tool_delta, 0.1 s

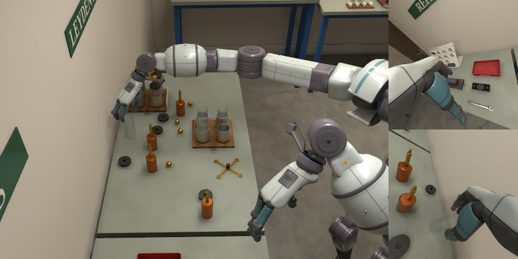R -309 1110 1411, -16 98 13, -65 0 -76, 60, tips 22 17 153, 30 98 155, 6 98 155. L 193 842 637, 0 100 0, 79 0 62, 119, tips 22 14 152, 30 -130 154, 6 -130 154. Base. Camera 1243, -1 65 76, 100 1 0

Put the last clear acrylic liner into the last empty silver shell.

R503499515500499501501t500500500i500500500m500500500 L500500500 B500500500
